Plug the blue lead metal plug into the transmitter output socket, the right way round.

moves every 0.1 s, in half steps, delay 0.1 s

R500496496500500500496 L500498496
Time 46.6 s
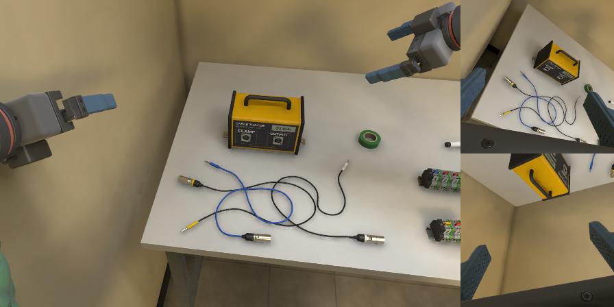C548 R574594398448568551452526416110e681646330 L449584341522554581592461501110e445663234

R487504495499500497500
R467518490496502494490
R449530487492504492500
R436540486491504490493
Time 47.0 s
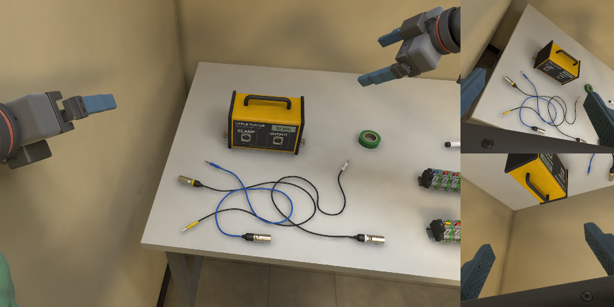C548 R567598397451572550451525416100e681642335 L449584341522554581592461501110e445663234

R429544483490504487500
R423548481488504486493 L502496496
R424550479488504486500
R425554477488504486492
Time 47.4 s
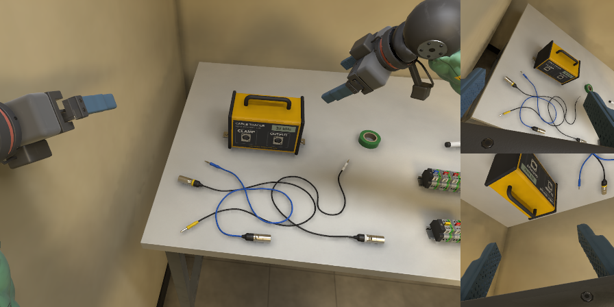C548 R553608394459579546451523416086e680633346 L449584341522554581592461501110e445663234

R434560472488506486500
R442566467487506484494
R452568460490498493500
R460568457493488510494
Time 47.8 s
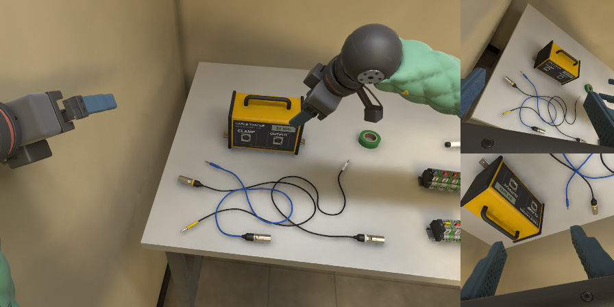C548 R538623389471587540450522416072e673619363 L449584341522554581592461501110e445663234

R469572450495480522500
R480574446496476524495
R489574443498476525500 L502496496
R496576442497476527494
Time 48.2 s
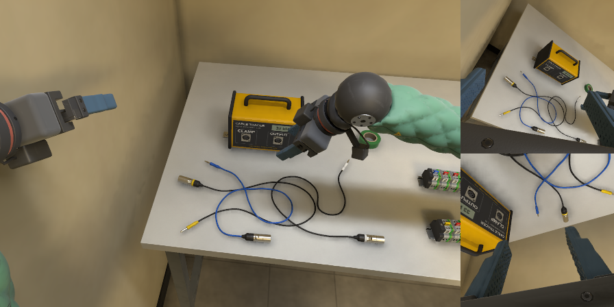C548 R532640378453582531461512409061e676631352 L449583341522554581592461501110e444663234

R503574442498478525500
R507574442498478525495
R507574442498478525500e548514401
R506572444499480523497e544500421 L500498496
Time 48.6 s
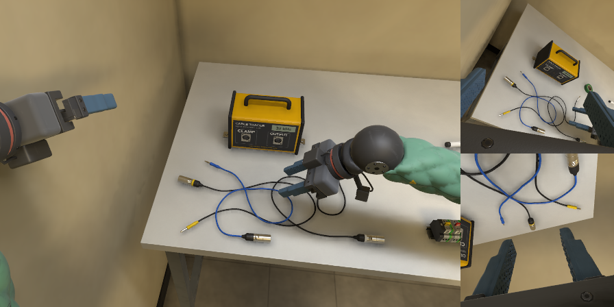C548 R533657366433572520476504403050e688642326 L449583341522554581592461501110e444663234

R507566448500482522500e537488444
R508560451499482519500e532480466 L499498497
R506548461499486517500e525476487
R504534471499490513497e516478503
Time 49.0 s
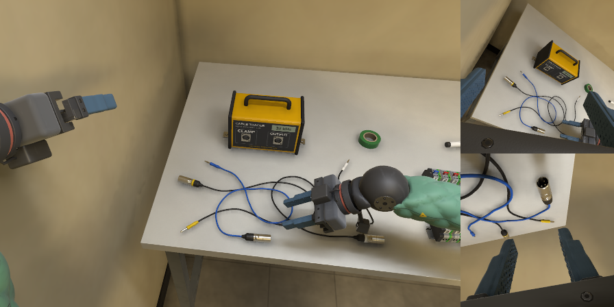C548 R534672355421560509489501401047e697640312 L449584341522554581592461501110e445663234

R502522479499492508500
R502510486
R502504490499498502500
hold
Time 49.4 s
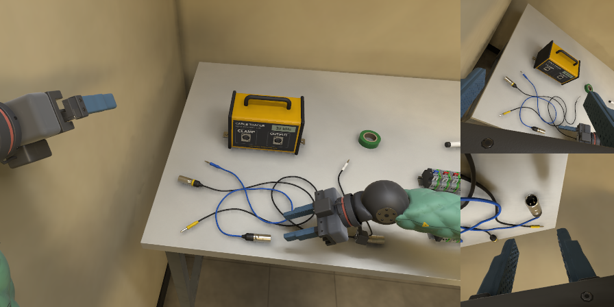C548 R535676352417556505494500400044e700636311 L449584341522554581592461501110e444663234

L502496496
hold
hold
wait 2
R500494496
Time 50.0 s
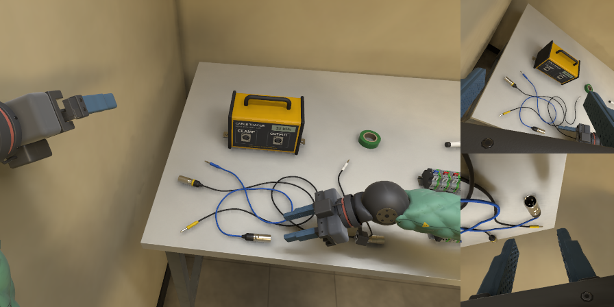C548 R535676352417556505494500400044e700635311 L449584341522554581592461501110e444662234

hold
hold
hold
R491502496499500491500
R482508497500500480500
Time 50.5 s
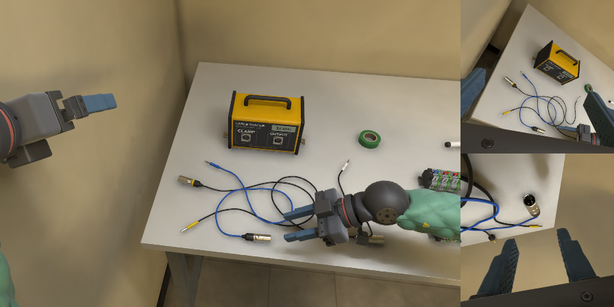C548 R535676352417556505494500400044e700636311 L449583341522554581592461501110e444662234

R474510500500500474500
R471514501499500471497
R469514502499500467500 L500498496
R470514500497500466500
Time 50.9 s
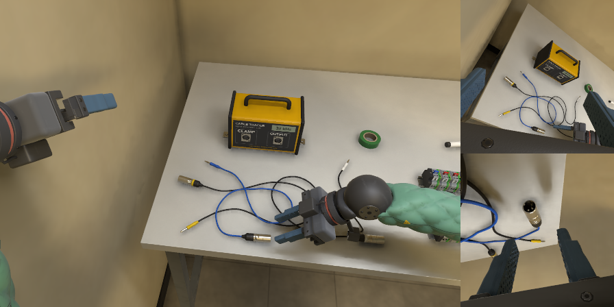C548 R529679352428570505494500400044e690644318 L449584341522554581592461501110e444662234

R470514500498500464500
R471514501498500464500
R470512500498500464500
R472510499499500467500
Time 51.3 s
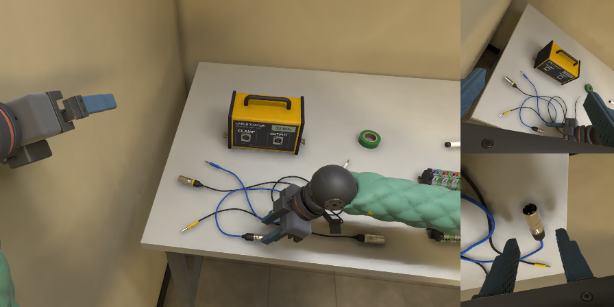C548 R521684353452588503493500400041e669652337 L449584341522554581592461501110e444663234

R477510499499500471500
R481508499499498478500 L502496496
R487510499498500484500
R493516497500500489500
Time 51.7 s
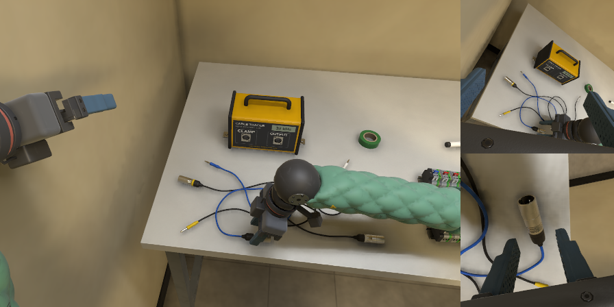C548 R517686353469595502494500400041e657656344 L449584341522554581592461501110e444663234

R494522498
R496524498
R497514497
hold
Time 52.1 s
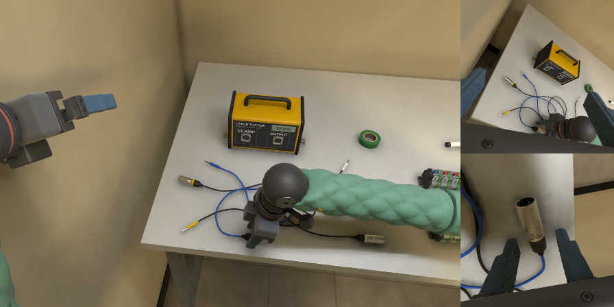C548 R515691354474597502494501400041e654658344 L449584341522554581592461501110e444662234

R501498498
R501498498500500500460
L500496496
hold
hold
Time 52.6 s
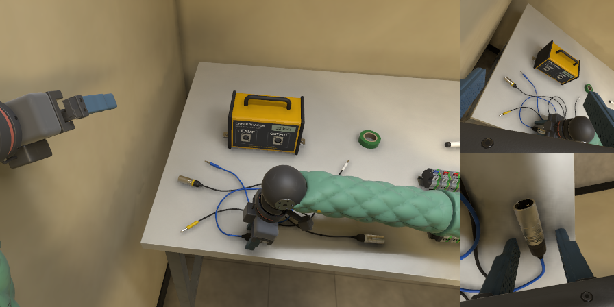C548 R515692353474597502494500400035e654658344 L449584341522554581592461501110e444662234

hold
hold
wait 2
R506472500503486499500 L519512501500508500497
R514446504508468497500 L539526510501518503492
